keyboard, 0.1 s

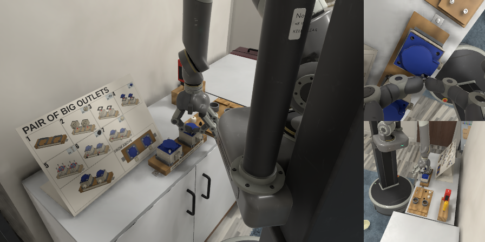R 34 582 747, 0 100 0, 98 0 -19, 2, tips 0 -14 158, 30 100 173, 0 11 160, -30 100 174. Base. Camera 674, 0 58 81, 100 1 0

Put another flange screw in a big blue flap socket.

> z5 thumb 0 -2 0 middle 0 1 1
